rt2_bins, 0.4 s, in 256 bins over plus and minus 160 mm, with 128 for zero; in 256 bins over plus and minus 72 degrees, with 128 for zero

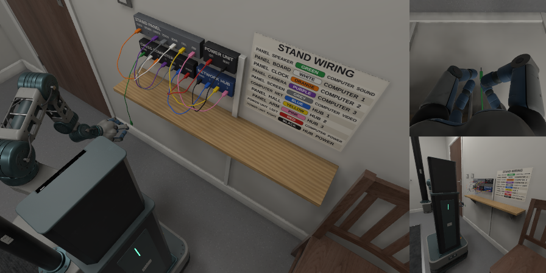R 322 -412 595, 0 -74 -67, 71 -47 53, 17, tips 0 -14 158, 21 0 125, 0 22 158, -22 0 158. Base. Camera -528 68 1693, 35 -50 -80, -82 -57 0

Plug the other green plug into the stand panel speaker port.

0 134 107 128 140 128 129 228 128 128 128 128 128 128 128 128 128 128 128 128 128 128 128
